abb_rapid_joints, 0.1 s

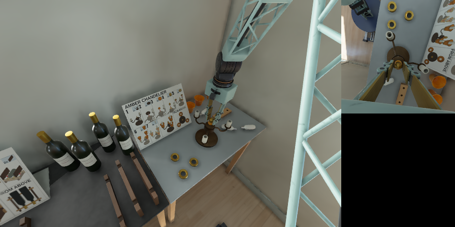R joints -14 32 116 0 32 -132, 677 165 190, 0 0 -100, 55 84 0, 36. Torso joints 146. Base. Camera 59 233 780, 69 20 -69, 28 -96 0
MoveAbsJ [-14.3,31.8,116.2,-0.2,32.0,-132.4], vmax, fine, tool0;
g_MoveTo 35.8;
Set_torso [146.0];
Set_base [0.0,0.0,0.0];

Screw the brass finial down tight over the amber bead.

MoveAbsJ [-14.3,31.8,116.3,-0.1,32.0,-133.8], vmax, fine, tool0;
